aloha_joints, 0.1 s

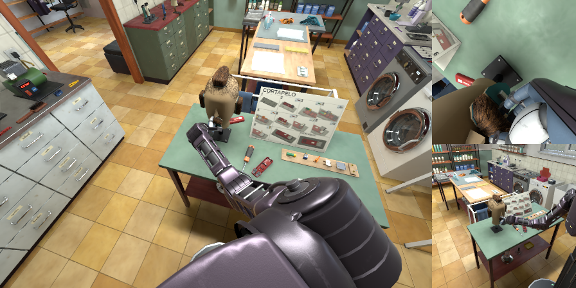R joints 22 8 -2 77 147 66 52, 583 -351 1093, 68 -74 -1, -3 -2 -100, 15, tips 11 24 104, 19 52 105, 2 51 105, -9 36 47, -18 35 43. Torso joints 938. Base. Head -35 53. Camera 113 -44 1651, 49 -34 -80, -57 -82 0
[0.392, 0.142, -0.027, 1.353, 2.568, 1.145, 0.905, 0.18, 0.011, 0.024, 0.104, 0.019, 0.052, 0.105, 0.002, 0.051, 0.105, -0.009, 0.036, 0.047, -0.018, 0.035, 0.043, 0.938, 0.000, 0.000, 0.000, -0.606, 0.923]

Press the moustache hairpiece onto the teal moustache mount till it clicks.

[0.391, 0.141, -0.026, 1.356, 2.568, 1.147, 0.907, 0.02, 0.010, 0.024, 0.104, 0.019, 0.051, 0.105, 0.002, 0.050, 0.105, -0.009, 0.036, 0.047, -0.018, 0.035, 0.043, 0.938, 0.000, 0.000, 0.000, -0.606, 0.923]
